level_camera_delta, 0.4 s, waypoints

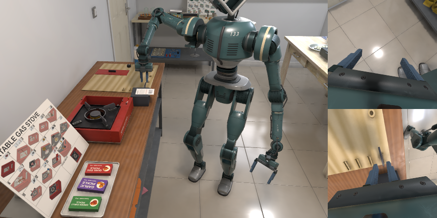R -137 730 1532, -1 100 0, 99 1 -11, 24. L 573 1150 1061, -41 84 -34, -61 2 79, 110. Base. Camera 1618, 0 53 85, 100 1 0

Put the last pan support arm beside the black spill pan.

R499545499500500499500 L500500501 B500500500
